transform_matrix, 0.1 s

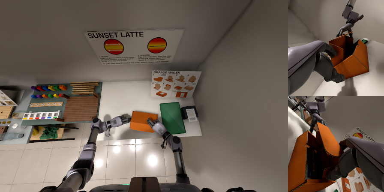R 305 -77 129, 60 23 -77, 43 72 55, 83, tips 15 -2 124, 25 97 125, 5 95 126, -11 40 66, -27 37 59. L 331 144 86, 31 -66 -68, -10 69 -71, 70, tips 15 -4 125, 24 -88 125, 5 -89 126, -11 -40 66, -27 -38 60. Base. Camera 216 -1 976, 36 -1 -93, -2 -100 0
right matrix: -0.679 0.427 0.597 0.305 0.654 0.721 0.228 -0.077 -0.334 0.545 -0.769 0.129; gripper: 0.083; thumb: 0.015 -0.002 0.124; index: 0.025 0.097 0.125; middle: 0.005 0.095 0.126; ring: -0.011 0.040 0.066; little: -0.027 0.037 0.059
left matrix: -0.946 -0.100 0.310 0.331 -0.289 0.693 -0.661 0.144 -0.149 -0.714 -0.684 0.086; gripper: 0.070; thumb: 0.015 -0.004 0.125; index: 0.024 -0.088 0.125; middle: 0.005 -0.089 0.126; ring: -0.011 -0.040 0.066; little: -0.027 -0.038 0.060
base: 0.000 0.000 0.000

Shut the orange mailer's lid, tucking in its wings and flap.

right matrix: -0.679 0.427 0.597 0.300 0.654 0.721 0.228 -0.082 -0.334 0.545 -0.769 0.122; gripper: 0.080; thumb: 0.015 -0.001 0.125; index: 0.025 0.093 0.126; ring: -0.012 0.040 0.066
left matrix: -0.944 -0.093 0.316 0.329 -0.289 0.693 -0.661 0.148 -0.157 -0.715 -0.681 0.081; index: 0.024 -0.090 0.125; little: -0.027 -0.037 0.059
